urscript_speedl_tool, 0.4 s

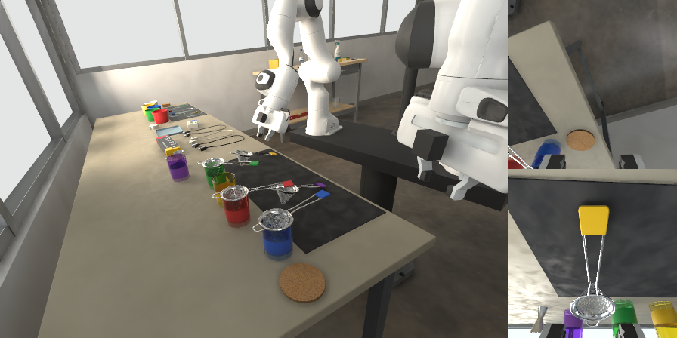R 5 332 975, -47 84 -27, 50 0 -87, 42. L 270 220 344, -10 99 -2, 14 0 -99, 42. Camera 430, -5 44 90, 99 10 0

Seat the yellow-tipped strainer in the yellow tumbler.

speedl(in_tool([0.002, 0.002, 0.010, 0.00, 0.00, 0.00]), a=5) # right
rq_move(121) # right
speedl(in_tool([0.006, 0.006, -0.001, 0.00, 0.00, 0.00]), a=5) # left
rq_move(120) # left
